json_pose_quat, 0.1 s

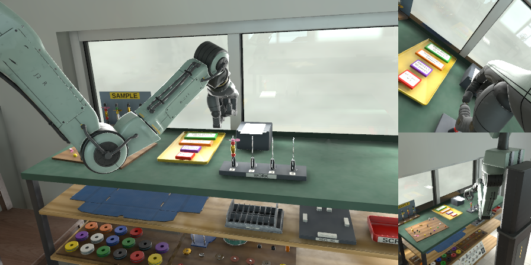R 572 -292 147, 5 1 -100, 100 4 5, 0, tips 22 42 129, 25 67 131, 8 53 80, -14 50 71. Base. Camera -364 -591 466, 88 35 -32, 35 -94 -6
{"arm": {"position": [0.572, -0.292, 0.147], "rotation": [0.014, 0.691, 0.722, 0.020], "gripper": 0.000, "thumb": [0.022, 0.042, 0.129], "index": [0.025, 0.067, 0.131], "middle": [0.008, 0.053, 0.080], "ring": [-0.014, 0.050, 0.071]}, "base": [0.000, 0.000, 0.000]}

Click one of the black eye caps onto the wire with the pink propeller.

{"arm": {"position": [0.570, -0.326, 0.146], "rotation": [0.014, 0.682, 0.731, 0.020], "thumb": [0.022, 0.046, 0.128], "index": [0.025, 0.064, 0.130], "middle": [0.008, 0.054, 0.080]}}
